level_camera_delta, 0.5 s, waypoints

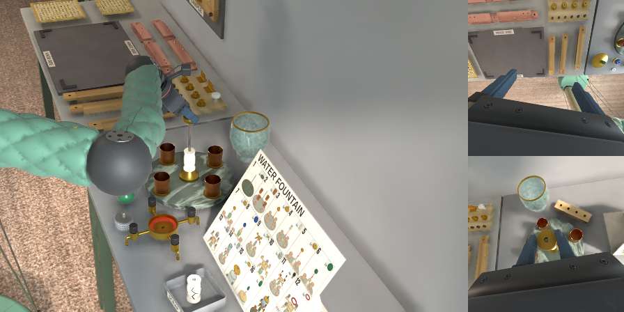R -70 952 1506, 56 76 33, 51 0 -86, 37. L -346 708 2036, 0 100 0, 11 0 -99, 110. Base. Camera 1185, 3 58 81, 100 -5 0

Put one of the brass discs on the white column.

R499543501500500500490 L500500500 B500500500
